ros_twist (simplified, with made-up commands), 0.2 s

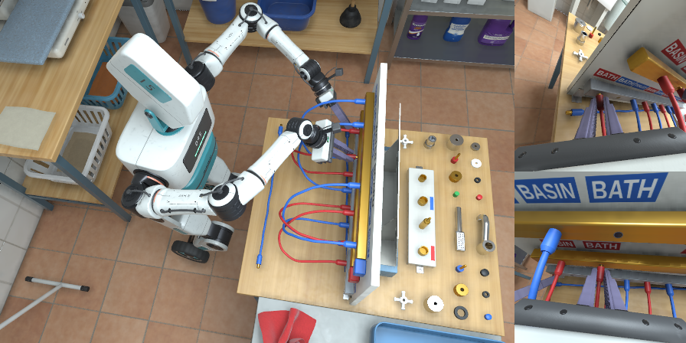R 618 127 984, 61 23 -76, 15 -97 -17, 16. L 591 309 871, 71 -39 -58, 11 -76 64, 15. Base. Camera 607 -512 2159, -20 38 -90, 95 31 -8

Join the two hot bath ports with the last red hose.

right_twist: {linear: {x: 0.029, y: -0.007, z: 0.004}, angular: {x: 0.36, y: 0.00, z: -0.03}}
right_gripper: {position: 0.000}
left_twist: {linear: {x: 0.021, y: 0.008, z: 0.004}, angular: {x: 0.05, y: -0.02, z: 0.05}}
left_gripper: {position: 0.000}
cmd_vel: {linear: {x: 0.000, y: 0.000}, angular: {z: 0.00}}
